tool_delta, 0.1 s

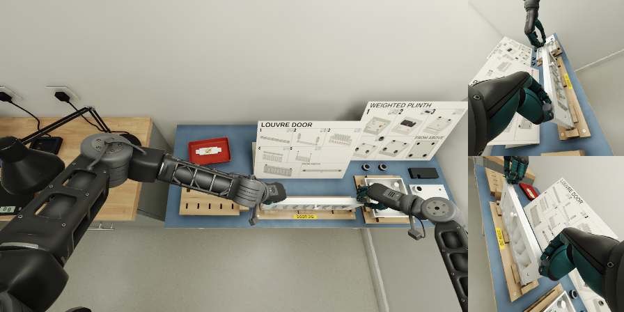R 483 762 140, 1 100 0, -66 0 75, 14, tips 16 33 123, 21 61 126, 4 63 127, -10 40 66. L 138 761 144, -1 100 0, -97 -1 -25, 14, tips 15 -31 125, 21 -60 127, 3 -59 127, -10 -40 66. Base. Head 16 67. Camera 1733, 0 92 39, 100 0 0

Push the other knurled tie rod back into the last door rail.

R500499502499499527487t500507498i497500499m499489497r500500501 L501500500500501527486t500490497i499510497m501504499r500500500 B500500500
